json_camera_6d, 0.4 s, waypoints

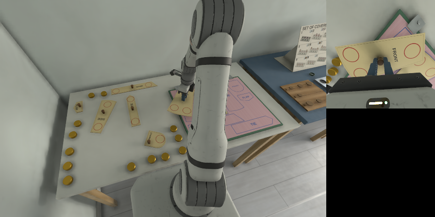R 124 -65 873, 0 63 78, 47 -69 56, 17. Base. Camera 718, 0 -62 -78
{"arm": {"position": [0.124, -0.065, 0.873], "rotation": [-0.885, -0.363, 0.292, 0.465, -0.688, 0.557], "gripper": 0.017}, "base": [0.000, 0.000, 0.000]}

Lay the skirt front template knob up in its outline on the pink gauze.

{"arm": {"position": [0.150, -0.065, 0.873], "rotation": [-0.989, -0.118, 0.094, 0.150, -0.774, 0.616], "gripper": 0.014}, "base": [0.000, 0.000, 0.000]}
